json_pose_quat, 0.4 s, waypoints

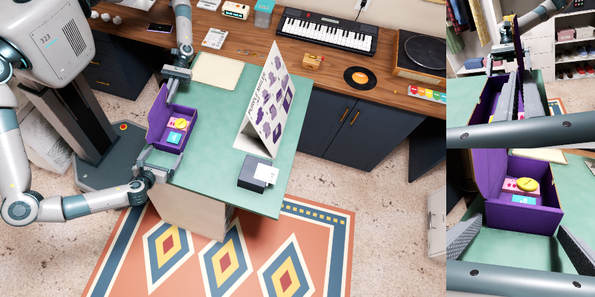R 515 -75 28, -14 90 -41, 99 16 0, 128. L 436 98 138, 16 -97 -16, -99 -16 0, 8. Base. Camera 982 -524 1101, -21 46 -86, 91 42 1
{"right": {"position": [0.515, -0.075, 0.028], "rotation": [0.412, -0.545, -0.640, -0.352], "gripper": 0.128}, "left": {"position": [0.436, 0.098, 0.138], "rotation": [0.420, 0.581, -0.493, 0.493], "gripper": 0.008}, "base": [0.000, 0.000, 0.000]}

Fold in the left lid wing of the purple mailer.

{"right": {"position": [0.469, -0.149, 0.062], "rotation": [0.394, -0.554, -0.653, -0.334], "gripper": 0.074}, "left": {"position": [0.435, 0.098, 0.137], "rotation": [0.420, 0.583, -0.494, 0.489], "gripper": 0.005}}
